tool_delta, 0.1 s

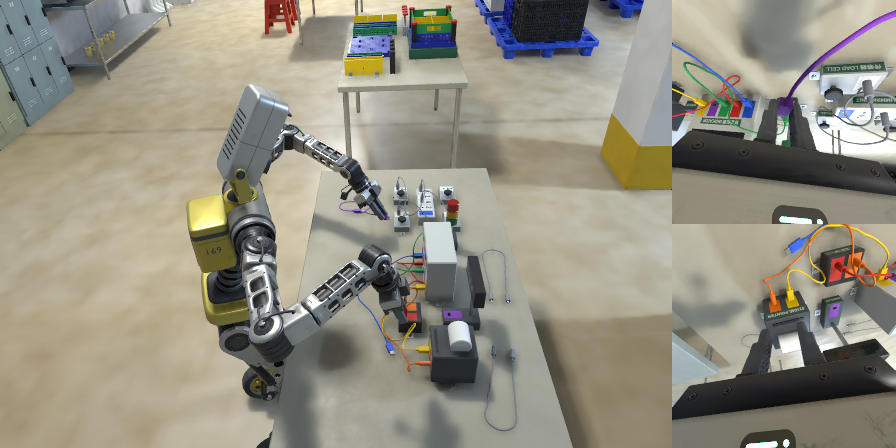R 105 969 893, 32 94 9, 2 -10 99, 34. L 97 1089 1483, 53 81 -27, 46 -1 89, 16. Base. Camera 1208, -4 60 80, 100 7 0

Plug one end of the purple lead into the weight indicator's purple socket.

R500500500 L470455523494499491485
